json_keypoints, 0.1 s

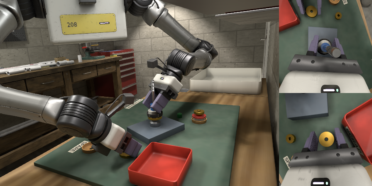R 442 7 36, -23 67 -71, 95 32 0, 50. L 360 123 106, 10 -70 -71, -99 -15 0, 39. Base. Camera 920 -123 306, -91 33 -25, 36 93 -8
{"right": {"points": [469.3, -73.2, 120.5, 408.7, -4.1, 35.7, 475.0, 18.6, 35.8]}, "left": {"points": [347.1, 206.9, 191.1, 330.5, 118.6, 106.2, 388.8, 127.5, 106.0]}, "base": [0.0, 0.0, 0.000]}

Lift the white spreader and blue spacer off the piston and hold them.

{"right": {"points": [469.3, -73.4, 120.6, 405.8, -5.3, 35.8, 477.9, 19.4, 36.0]}, "left": {"points": [346.9, 206.7, 191.0, 332.9, 118.8, 106.2, 386.4, 127.0, 106.1]}, "base": [0.0, -0.1, 0.000]}
